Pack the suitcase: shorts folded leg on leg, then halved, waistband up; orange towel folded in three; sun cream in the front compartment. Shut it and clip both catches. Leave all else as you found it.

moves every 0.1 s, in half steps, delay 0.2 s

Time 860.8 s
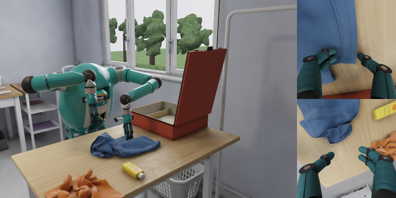C515 R425611551505599487535486407060t500461645i512538646m488538647e348564558 L462657610501600496465504594048t500535646i512470647m488470647e510583668

Lt500495500i500506500m500506500
L503504500t500495500i500506500m500506500
Lt500494500i500506500m500506500
Lt500494500i500506500m500506500
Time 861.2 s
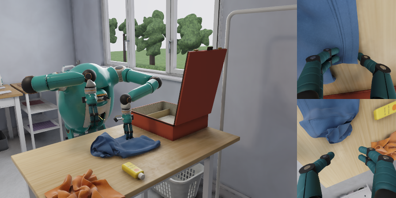C515 R425611551505599487535486407060t500461645i512538646m488538647e348564558 L463657610501600496465504593038t500532646i512476647m488477647e510583668

Lt500494500i500507500m500506500
Lt500494499i500507499m500506499
L500506500t500494499i500507499m500506499
Lt500494500i500507500m500506500
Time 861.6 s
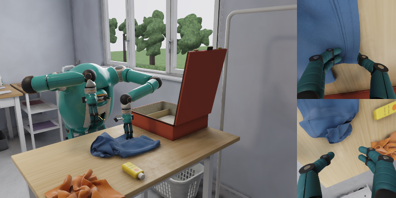C515 R425611551505599487535486407060t500461645i512538646m488538647e348564558 L463657610501600496465505593028t500527646i512481647m488482647e510583668

Li500506500m500505500
Lt500495500i500506500m500505500
Lt500495500i500507499m500506499
Lt500494499i500507499m500506499
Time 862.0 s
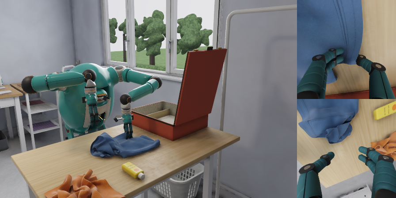C515 R425611551505599487535486407060t500461645i512538646m488538647e348564558 L463657610501600495465505593017t500521646i512487647m488487647e510583668

Lt500495500i500507500m500506500
Lt500495500i500506500m500505500
L500506503t500495500i500506500m500505500
Lt500495500i500502500m500506500
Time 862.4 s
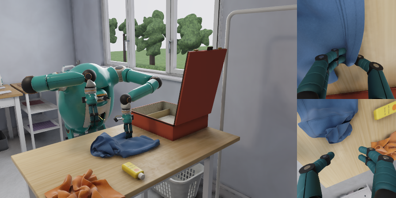C515 R425611551505599487535486407060t500461645i512538646m488538647e348564558 L463657610501600495465505593007t500516646i512492647m488492647e510583668

Lt500494499i500501499m500506499
Lt500493499m500507499
L500506503t500492497i500507497m500507497
Lt500482491i500516493m500515492
Lt500473484i500523488m500523487
Lt500471483i500522488m500523487
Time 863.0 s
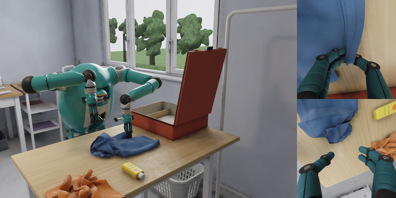C515 R425611551505599487535486407060t500461645i512538646m488538647e348564558 L463656610501600495465505593001t500513646i512494647m488495648e510583668

Lt500473484
hold
L502506501
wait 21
L502494501500498500500
L502480501498498499500
L500462500498496499500
